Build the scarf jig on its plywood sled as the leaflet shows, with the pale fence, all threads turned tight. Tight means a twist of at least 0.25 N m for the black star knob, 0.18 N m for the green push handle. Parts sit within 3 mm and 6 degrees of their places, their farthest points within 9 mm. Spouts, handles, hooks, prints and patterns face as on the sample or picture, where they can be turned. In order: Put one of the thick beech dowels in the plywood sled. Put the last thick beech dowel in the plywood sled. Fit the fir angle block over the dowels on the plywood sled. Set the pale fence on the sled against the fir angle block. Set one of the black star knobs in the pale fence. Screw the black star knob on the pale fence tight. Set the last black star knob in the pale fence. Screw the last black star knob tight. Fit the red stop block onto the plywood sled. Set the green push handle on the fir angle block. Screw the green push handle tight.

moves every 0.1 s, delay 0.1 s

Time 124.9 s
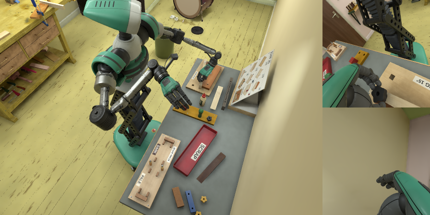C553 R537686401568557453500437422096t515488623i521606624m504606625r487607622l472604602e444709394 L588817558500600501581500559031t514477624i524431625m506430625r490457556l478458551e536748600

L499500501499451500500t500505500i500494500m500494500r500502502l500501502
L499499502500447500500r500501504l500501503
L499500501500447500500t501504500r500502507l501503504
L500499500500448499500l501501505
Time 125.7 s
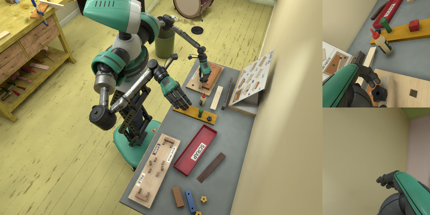C553 R537686401568557453500437422096t515488623i521606624m504606625r487607622l472604602e444709394 L588817559498600501457499590045t515483624i524424625m506423625r490459564l479460557e517737626

L499500498499464500500r500501501e478520502
L499500500500463500500r500501501e470539495
L500499502501459500500
L500500502501452500500
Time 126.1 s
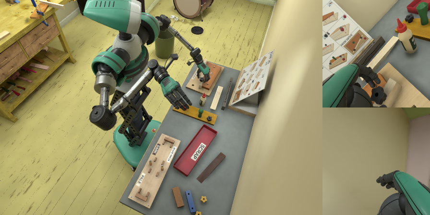C553 R537686401568557453500437422096t515488623i521606624m504606625r487607622l472604602e444709394 L587817558498600499418499558045t515483624i524424625m506423625r490460566l478461559e509743628

L501500501500448499500
L501500500501447499500
L500500499501447500500
L500500499501447501500
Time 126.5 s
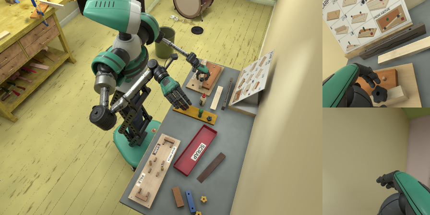C553 R537686401568557453500437422096t515488623i521606624m504606625r487607622l472604602e444709394 L587817559500600499400499491045t515483624i524424625m506423625r490460566l478460559e499763615

L499501499501447501500
L499501498501448501500
L499500498501452501500e518511448
L499500498500459501500
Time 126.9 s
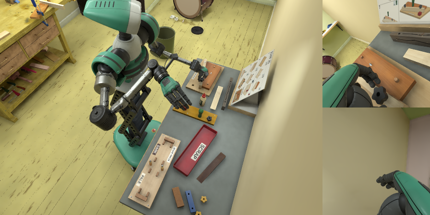C553 R537686401567557453500437422096t515488623i521606624m504606625r487607622l472604602e444709394 L588817559501600499434499425045t515483624i524424625m506423625r490460566l478460559e502776591

L499500498500470501500
L499501498500481501500
L499500499501490501500
hold
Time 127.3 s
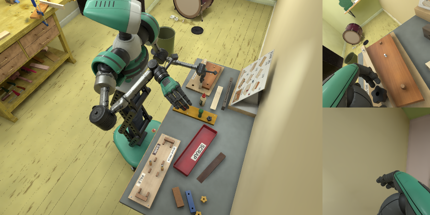C553 R537686401568557453500437422096t515488623i521606624m504606625r487607622l472604602e444709394 L588817558501600499474499403045t515483624i524424625m506423625r490460566l478460559e508777578

L500500500500499501500
hold
Lt500499500m500501500
L500499500500501500500t500494500i499506500m500506500
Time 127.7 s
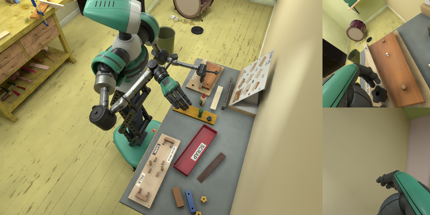C553 R537686401568557453500437422096t515488623i521606624m504606625r487607622l472604602e444709394 L588817558500600499478499403045t515483624i524424625m506423625r490460566l478460559e509777576

Lt500488500i499512500m500512500
L500500500500505500500t500488500i500512500m500512500
L500500500500510500500t500498500i500501500m500501500
L500500500500523500500t500495498i499501499m500501498r500500499l500500499
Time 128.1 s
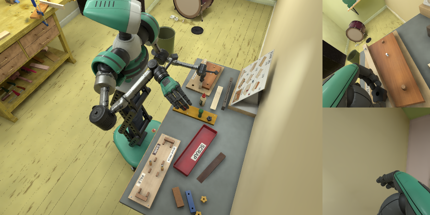C553 R537686401568557453500437422096t515488623i521606624m504606625r487607622l472604602e444709394 L588816558500600499476499403030t515476625i524431626m506431626r490460566l478460559e508777577

L500501500500538500500t501490497i499503498m500503497r500500497l501500497e485496542
L500500501500548500500t501490497
L500499501499552500500t501489498i500505499m500505499r500500497l501499497
L500499501499553500500r500500497l500500498
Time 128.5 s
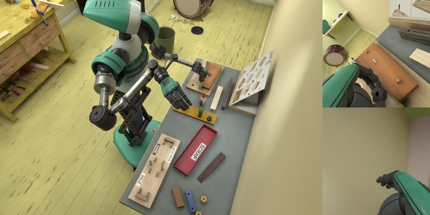C553 R537686401568557454500437422096t515488623i521606624m504606625r487607622l472604602e444709394 L588817558499600500433499426029t515475624i524431625m506431625r490460563l479460557e503775592

L500499500499552499500t500490498r500500497l500500498e493469556
L500499500499543499500r500500497l500500498
L500499500499530500500
L501499500500521500500i499506499r500499497l500499498
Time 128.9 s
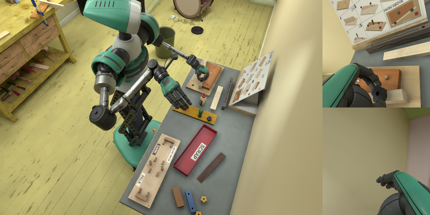C553 R537686401568557453500437422096t515488623i521606624m504606625r487607622l472604602e444709394 L587817559499600500401499488029t516474624i524431625m506431625r490460560l479460554e499764613

L501499500500518500500
L500499500499517500500
L500499500499517500500i499505499r499499499l500499498
L500500500500521500500
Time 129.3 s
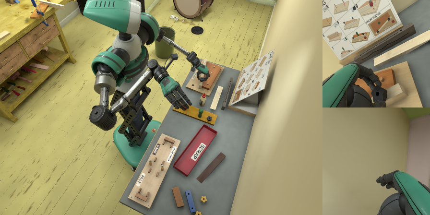C553 R537686401568557453500437422096t515488623i521606624m504606625r487607622l472604602e444709394 L587817559499600500401499517028t515475624i524431625m506431625r490459557l479459552e501757620

L500500500500528500500
L500500500500525500500r500498499
L501499500499514500500
L500499500499506500500
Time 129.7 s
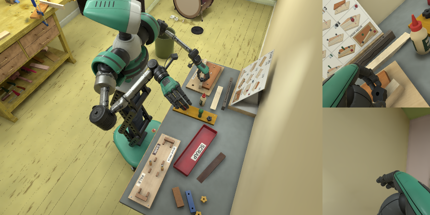C553 R537686401568557453500437422096t515488623i521606624m504606625r487607622l472604602e444709394 L587817559499600500413499549029t515475624i524431625m506432625r490458556l478458551e506747626

L500499500500504500500
L500500500500504500500
L500499500500503500500
L500499500500502500500
